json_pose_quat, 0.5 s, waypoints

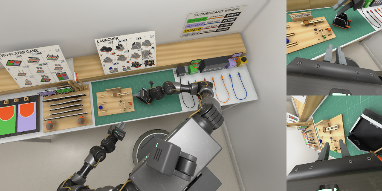R 488 -155 108, 57 46 -68, -36 -61 -71, 32. L 390 62 132, 29 -73 -62, -93 -37 -1, 14. Base. Camera 177 57 1385, 21 -19 -96, -67 -74 0
{"right": {"position": [0.488, -0.155, 0.108], "rotation": [0.335, -0.870, 0.290, -0.217], "gripper": 0.032}, "left": {"position": [0.390, 0.062, 0.132], "rotation": [0.244, 0.742, -0.507, 0.364], "gripper": 0.014}, "base": [0.000, 0.000, 0.000]}

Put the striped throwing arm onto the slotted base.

{"right": {"position": [0.542, -0.135, 0.100], "rotation": [0.273, -0.888, -0.160, -0.333]}, "left": {"position": [0.387, 0.069, 0.132], "rotation": [0.244, 0.744, -0.504, 0.365]}}
